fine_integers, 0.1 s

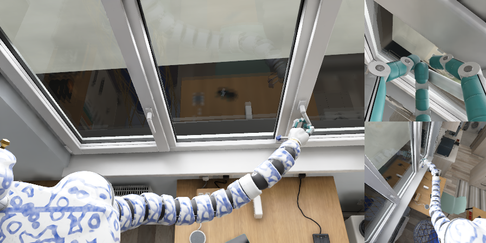R 623 -996 1288, 80 -52 -28, 26 -12 96, 11, tips 0 -17 147, 13 8 146, 3 -7 135. Camera -214 -610 2613, 55 12 -83, 3 -99 -12
62332,-99570,128847,16548,9429,6554,1055,0,-1688,14742,1307,782,14645,278,-719,13451

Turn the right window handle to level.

63111,-102610,130390,14326,9961,5377,4129,0,-1405,14598,1328,754,14631,-4679,3490,15156
